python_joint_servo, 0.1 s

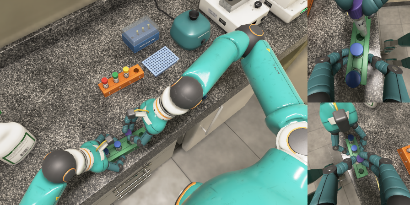R joints 103 53 -52 135 -104 78 -54, 395 27 106, 28 51 -82, 92 -38 8, 7, tips 0 -13 145, 12 9 145, -12 14 147. L joints 62 58 -23 131 -93 81 -112, 402 78 21, 5 -59 -81, -99 5 -9, 39, tips 0 28 145, 12 -28 146, -12 -28 147. Torso joints 381. Camera 160 147 792, 35 -30 -89, -62 -79 2
right.servo_j([1.791, 0.933, -0.909, 2.363, -1.817, 1.358, -0.945])
right.gripper.move(0.007)
right.move_thumb(0.000, -0.013, 0.145)
right.move_index(0.012, 0.009, 0.145)
right.move_middle(-0.012, 0.014, 0.147)
left.servo_j([1.078, 1.016, -0.409, 2.284, -1.631, 1.412, -1.957])
left.gripper.move(0.039)
left.move_thumb(0.000, 0.028, 0.145)
left.move_index(0.012, -0.028, 0.146)
left.move_middle(-0.012, -0.028, 0.147)
torso.move(0.381)

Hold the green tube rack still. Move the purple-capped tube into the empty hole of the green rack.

right.servo_j([1.783, 0.933, -0.924, 2.410, -1.913, 1.358, -0.917])
right.gripper.move(0.000)
right.move_thumb(0.000, -0.005, 0.142)
right.move_index(0.012, 0.006, 0.144)
right.move_middle(-0.012, 0.003, 0.143)
left.servo_j([1.077, 1.016, -0.411, 2.284, -1.635, 1.411, -1.957])
left.gripper.move(0.024)
left.move_thumb(0.000, 0.013, 0.140)
left.move_index(0.012, -0.017, 0.144)
left.move_middle(-0.012, -0.016, 0.144)
